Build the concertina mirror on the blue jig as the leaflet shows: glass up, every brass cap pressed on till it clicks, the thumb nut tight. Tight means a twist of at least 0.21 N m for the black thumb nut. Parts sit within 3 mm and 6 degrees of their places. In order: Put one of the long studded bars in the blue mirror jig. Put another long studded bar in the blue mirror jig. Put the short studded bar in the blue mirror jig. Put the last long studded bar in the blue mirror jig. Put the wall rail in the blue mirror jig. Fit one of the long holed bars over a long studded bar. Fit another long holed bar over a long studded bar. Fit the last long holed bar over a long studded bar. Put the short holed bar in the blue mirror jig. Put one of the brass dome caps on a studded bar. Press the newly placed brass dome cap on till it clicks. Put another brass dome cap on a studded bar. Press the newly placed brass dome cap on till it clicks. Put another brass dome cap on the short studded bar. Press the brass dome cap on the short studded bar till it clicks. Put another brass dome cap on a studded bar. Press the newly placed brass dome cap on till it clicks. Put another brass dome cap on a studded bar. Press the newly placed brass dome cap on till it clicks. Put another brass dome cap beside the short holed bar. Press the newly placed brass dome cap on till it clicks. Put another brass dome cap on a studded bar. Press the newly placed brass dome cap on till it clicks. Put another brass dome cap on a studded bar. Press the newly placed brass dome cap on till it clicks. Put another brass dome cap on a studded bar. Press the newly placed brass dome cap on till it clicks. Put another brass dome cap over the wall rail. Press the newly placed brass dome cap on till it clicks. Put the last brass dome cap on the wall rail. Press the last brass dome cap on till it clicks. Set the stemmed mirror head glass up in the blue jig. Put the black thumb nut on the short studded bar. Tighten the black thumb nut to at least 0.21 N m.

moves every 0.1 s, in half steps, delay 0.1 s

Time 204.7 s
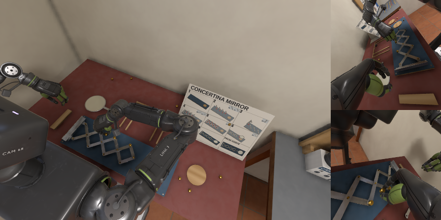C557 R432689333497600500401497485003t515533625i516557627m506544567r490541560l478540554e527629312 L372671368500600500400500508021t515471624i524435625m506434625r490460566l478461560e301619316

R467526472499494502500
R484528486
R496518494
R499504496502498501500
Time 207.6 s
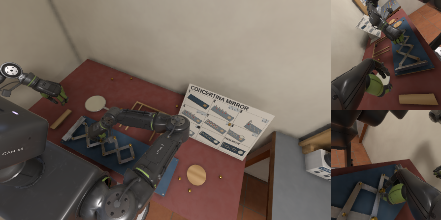C557 R426697329496600500402496481003t515533625i516557627m506545565r490542558l478541553e521635316 L372671368500600500400500508021t515471624i524435625m506434625r490460566l478461560e301619316

hold
hold
hold
R501502498
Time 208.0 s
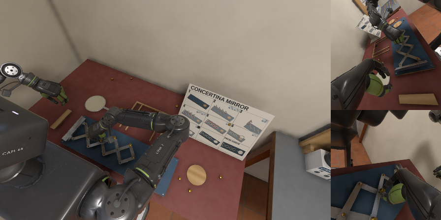C557 R426697329496600500402496481003t515533625i516557627m506545565r490543557l478541552e521635316 L372671368500600500400500508021t515471624i524435625m506434625r490460566l478461560e301619316

R501506498
R501508498
R501506496
R501506496
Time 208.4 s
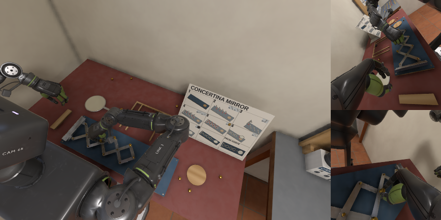C557 R426699329497600500402497481003t515533625i516556626m506545565r490543557l478541552e520636316 L373671368500600500400500508021t515471624i524435625m506434625r490460566l478461560e301619316

R499504497i502488496m500500499
R499504497
hold
Ri502488496r500500499
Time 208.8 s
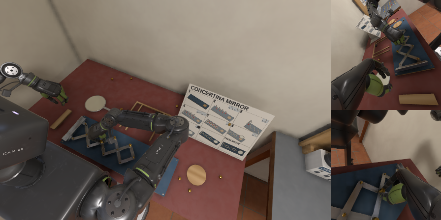C557 R425700329497600500402497481003t516532626i516556626m506545564r490543557l478541552e520637316 L373671368500600500400500508021t515471624i524435625m506434625r490460566l478461560e301619316

R501498498
hold
hold
hold
hold
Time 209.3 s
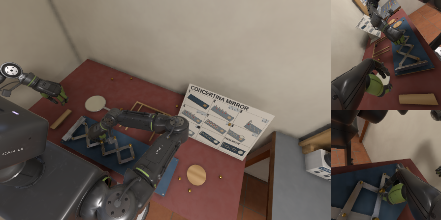C557 R425700329497600500402497481003t516532626i516556626m506545564r490543556l478541552e520637316 L372671368500600500400500508021t515471624i524435625m506434625r490460566l478461560e301619316

hold
R501500498t500507498i501494498
Rt500501500i500499500
Rt500498500i500502500
Rt500496500i499504500
R504490499t500492499i499510499m500500502r500499502l500500502
R509482499t500494499i499510499m500498504r500499504l501498503
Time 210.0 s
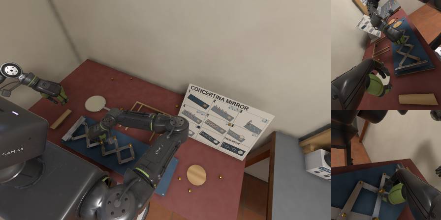C557 R425700329497600500402496481006t516530626i516558626m506545564r490543556l478541552e520637316 L372671368500600500400500508021t515471624i524435625m506434625r490460566l478461560e301619316

R517480500t500499499i500506499m500499503l501498505
R523484500t500503500i500501500m500498505r500497504
R523490500t500504500i500498500m500498504r500499505l500500503
R519498500m500498504r500499505l500500503
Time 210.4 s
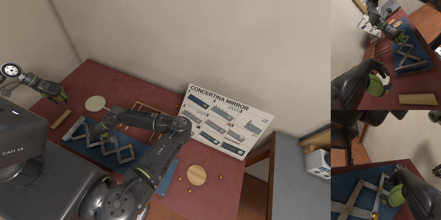C557 R428697330496600500402496481014t515526625i515566625m506543568r490541561l479539556e523635314 L372671368500600500400500508021t515471624i524435625m506434625r490460566l478461560e301619316

R511502499m500500502l500500502
R504502499m500501502l500500502
R501506498
R501510496
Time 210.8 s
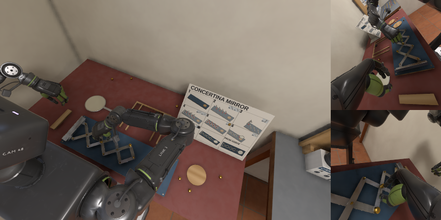C557 R431697330496600500402496481010t516529625i515565626m506542572r490540566l478539559e525635313 L373671368500600500400500508021t515471624i524435625m506434625r490460566l478461560e301619316

R501514496m500501502
R503518497
hold
Ri499502501
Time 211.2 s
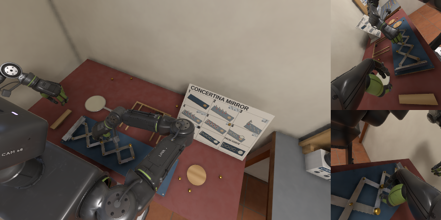C557 R430697330495600500402495481009t516529625i516562625m506543574r490540566l478539560e525636313 L372671368500600500400500508021t515471624i524435625m506434625r490460566l478461560e301619316

hold
Ri499503501
hold
R505506498i499504501
R506492500499502496500t500497500i499508502
R505476504i499508501
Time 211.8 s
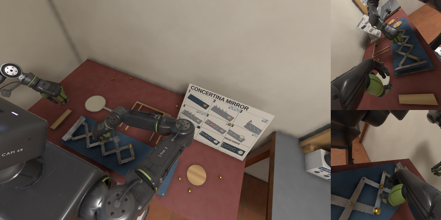C557 R431697330496600499402496481010t516529625i515564625m506543574r490540566l478539560e525636312 L372671368500600500400500508021t515471624i524435625m506434625r490460566l478461560e301619316

R504460512501504498500i500505500
R509460535500508500500i500500499e500470506
R515466560500512500500i500498500e496480507
R519480580500512500500i500498500e488492511
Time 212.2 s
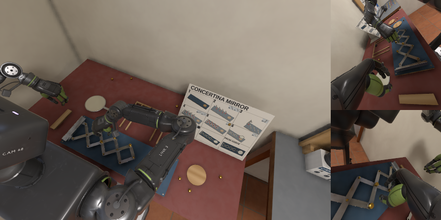C557 R432690336496600499401496486015t515526625i515570626m506543574r490540566l478539560e525632313 L372671368500600500400500508021t515471624i524435625m506434625r490460566l478461560e301619316

R522492590500512500500
R523498594500514500500
R523498594500514500500
R523498593503512499500
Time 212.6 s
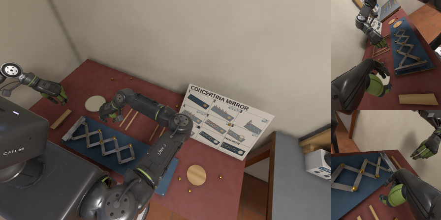C557 R437689356496600499400496495015t515526625i515568626m506543574r490540566l478539560e522632315 L373671368500600500400500508021t515471624i524435625m506434625r490460566l478461560e301620316

R523500593503512499500e463504521
R523506593501514498500e456504523
R521514587500514500500e449506527
R515530567502512501500
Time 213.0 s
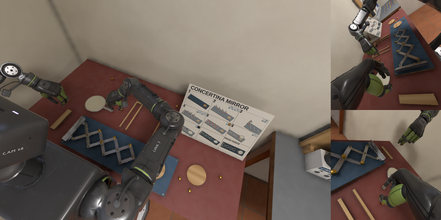C557 R442690376497600499400497505015t515526625i515568626m506543574r490540566l478539560e514633320 L373671368500600500400500508021t515471624i524435625m506434625r490460566l478461560e301619316

R512542544503510499500
R507544522503508499500
R504536506
R503522499
